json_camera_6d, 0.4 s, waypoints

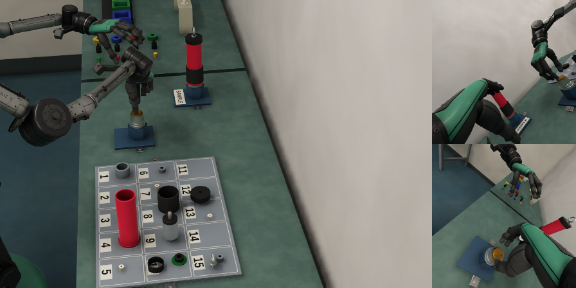R -228 -111 2032, 0 82 57, -12 -57 81, 38, tips 15 20 125, 24 73 126, 6 73 125, -10 40 66, -21 39 59. L -274 -281 2193, 64 76 14, -63 41 67, 96, tips 15 12 123, 21 -106 124, 4 -106 125, -12 -107 122, -28 -104 102. Base. Camera 1184, 0 -82 -58
{"right": {"position": [-0.228, -0.111, 2.032], "rotation": [-0.993, 0.068, -0.096, -0.118, -0.570, 0.813], "gripper": 0.038, "thumb": [0.015, 0.020, 0.125], "index": [0.024, 0.073, 0.126], "middle": [0.006, 0.073, 0.125], "ring": [-0.010, 0.040, 0.066], "little": [-0.021, 0.039, 0.059]}, "left": {"position": [-0.274, -0.281, 2.193], "rotation": [-0.447, 0.513, -0.733, -0.627, 0.405, 0.666], "gripper": 0.096, "thumb": [0.015, 0.012, 0.123], "index": [0.021, -0.106, 0.124], "middle": [0.004, -0.106, 0.125], "ring": [-0.012, -0.107, 0.122], "little": [-0.028, -0.104, 0.102]}, "base": [0.000, 0.000, 0.000]}

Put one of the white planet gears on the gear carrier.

{"right": {"position": [-0.228, -0.123, 2.024], "rotation": [-0.993, 0.068, -0.097, -0.118, -0.570, 0.813], "gripper": 0.038, "thumb": [0.015, 0.020, 0.125], "index": [0.024, 0.073, 0.126], "middle": [0.006, 0.074, 0.125], "ring": [-0.010, 0.040, 0.065], "little": [-0.022, 0.039, 0.058]}, "left": {"position": [-0.274, -0.281, 2.193], "rotation": [-0.447, 0.513, -0.733, -0.627, 0.405, 0.666], "gripper": 0.096, "thumb": [0.015, 0.012, 0.123], "index": [0.021, -0.106, 0.124], "middle": [0.004, -0.106, 0.125], "ring": [-0.012, -0.107, 0.122], "little": [-0.028, -0.104, 0.102]}, "base": [0.000, 0.000, 0.000]}
